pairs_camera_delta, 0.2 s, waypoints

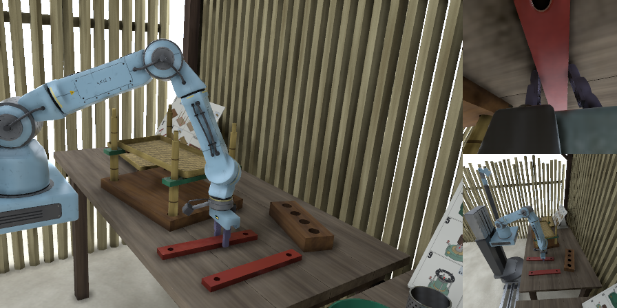R -37 229 1172, -8 96 28, 49 28 -82, 39. Base. Camera 1308, 8 -96 -28

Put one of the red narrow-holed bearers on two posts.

position x=+2 y=-32 z=-6 rotation rx=+0.0 ry=-0.2 rz=-0.1 grip=-9
